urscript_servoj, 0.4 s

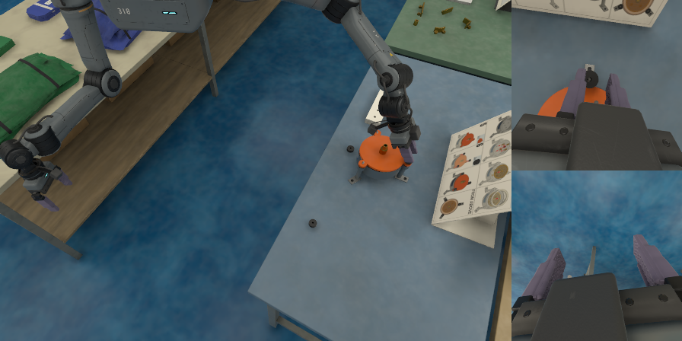R joints 9 -3 14 92 18 -97 53, 483 -325 119, 8 11 -99, -99 -9 -9, 94. L joints -49 54 39 78 -37 -30 103, 208 819 148, 20 49 -85, 93 -37 0, 30. Torso joints 636. Base. Camera 892 448 1041, -53 -12 -84, -15 99 -5
servoj([0.1606, -0.0499, 0.2496, 1.5972, 0.3084, -1.6889, 0.9280]) # right
rq_move(0) # right
servoj([-0.8482, 0.9419, 0.6790, 1.3587, -0.6417, -0.5298, 1.7961]) # left
rq_move(175) # left
set_torso([0.636])
set_base([0.000, 0.000, 0.0000])

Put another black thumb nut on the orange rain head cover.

servoj([0.1602, -0.0490, 0.2487, 1.5990, 0.3086, -1.6905, 0.9286]) # right
servoj([-0.8191, 0.9561, 0.6035, 1.5508, -0.7162, -0.6321, 1.8697]) # left
rq_move(164) # left
set_base([0.000, 0.000, -0.0002])
